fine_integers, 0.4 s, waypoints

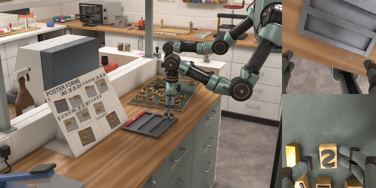R 599 -335 27, 0 0 -100, -1 100 0, 36, tips 0 -27 146, 12 26 147, -12 26 147. L 497 282 107, 0 0 -100, 0 -100 0, 126, tips 0 75 145, 12 -74 147, -12 -74 147. Base. Camera 315 1761 760, 20 -91 -36, -98 -22 0
59876,-33542,2733,-136,31398,12,3628,0,-2730,14569,1152,2608,14661,-1152,2608,14661,49731,28237,10661,31411,-2,-31,12610,0,7515,14544,1151,-7409,14653,-1151,-7409,14653,0,0,0

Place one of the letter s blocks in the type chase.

59925,-33591,2702,-136,31391,7,2530,0,-2072,14571,1152,2108,14661,-1151,2108,14661,49743,28217,10660,31411,-2,-16,12610,0,7516,14544,1152,-7410,14652,-1151,-7410,14652,-2,2,-1
